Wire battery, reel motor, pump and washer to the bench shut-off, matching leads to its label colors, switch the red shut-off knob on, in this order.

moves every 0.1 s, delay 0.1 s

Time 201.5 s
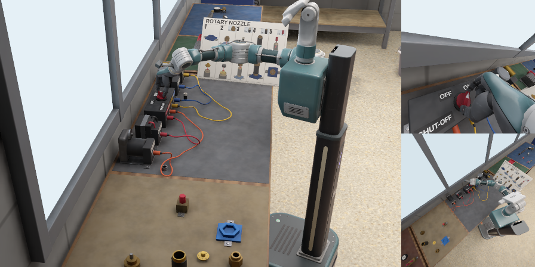C531 R457753756486599491445500583018t514524624i517570626m507545563r490542556l478542551e546717788

Rt507539483r500501499
Rt506531488i504464485
Rt505522495i501483496m500496510r500498503l500500501
Rt503502502i501505503m498506540r500495525l503494511
Rt500476502i502526501m497539559r497517558l502498538
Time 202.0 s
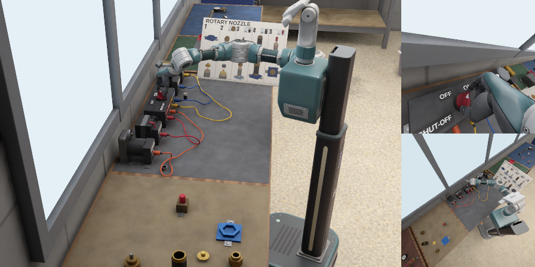C531 R457753756486598490444500583018t514524624i517571626m507542568r490541557l478541551e546717789

Rt499467499i503529499m497557551r496551563l498527555
Rt500469498i504526497m499552525r496568541l489564542
Rt500482496i503515497m501527504r499553511l490562517
Rm500515499r501524498l496541495
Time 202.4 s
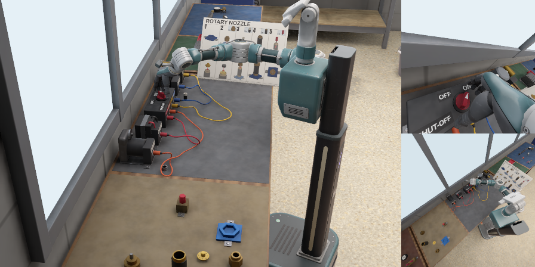C531 R457753757485598491445500583091t514492624i520601626m504596626r486592624l473578611e546717789

Rr501508498l501511495
Rl501506497
Rt500505501i500499500m500499500r500499500l501498501
R502490499t500511502i500493501m500492500r500493500l500494503
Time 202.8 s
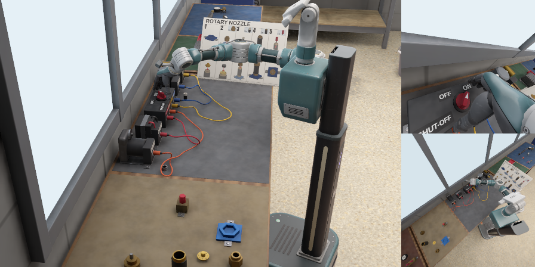C531 R457753756485598491445500583096t515489623i521604625m504606625r487606622l473601604e546717789

R505478499t500516501i500489500m500488500r500488500l500490504
R515465505t500513500m500488500r500488500l500490504
R529458513t500510500i500496498m500488500r500488500l500491502
R540458526498503498500t500510500i500494499m500488500r500488500l500492501e521474533
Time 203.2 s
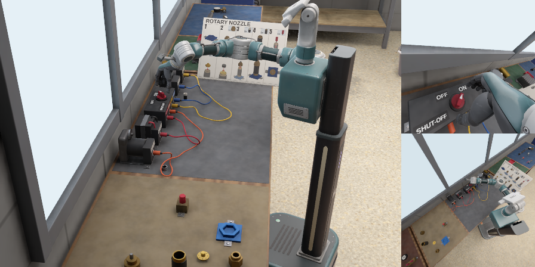C531 R461744757485598491445500583073t515505624i521592626m504593625r487594622l472590609e546714790

R545464536497508496500i500489500m500488500r500488500e529463537
R545470544496511494500i500489500m500495500r500495500l500496500e534462537
R543473548495512494500t500503500i500495500m500495500r500496500e537466535
R542475551494511494500t500501500m500499500e540468532
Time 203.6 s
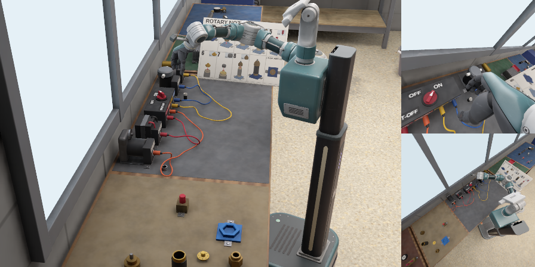C531 R478730772489599488454506589054t515513625i521581625m504582625r487582622l473583609e557701804

R541475552495511494500t501511498i500495499m500495499e544467529
R540476552495510495500t500499500i500499500m500499500e544474526
R539476552496509496500t500499500i500499500e544478522
R538477553496509496500e543485520
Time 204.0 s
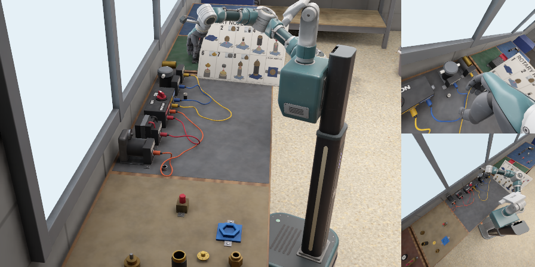C531 R494720793493598482468515593046t515518624i521579625m504579625r488580622l473582609e574689817

R538477553496509496500e540491518
R538478553496508496500e540488514
R538479554496508497500e538491512
R538478554495508497500e535494510
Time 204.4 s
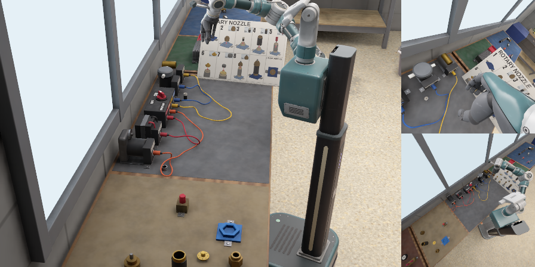C531 R509711815496597477480522595050t515515624i521579625m504579625r488580622l473582609e591684824

R538480554495509497500e532494507
R538481554495509497500e529495505
R539482554496509498500e525498505
R540484554495509497500e521498503
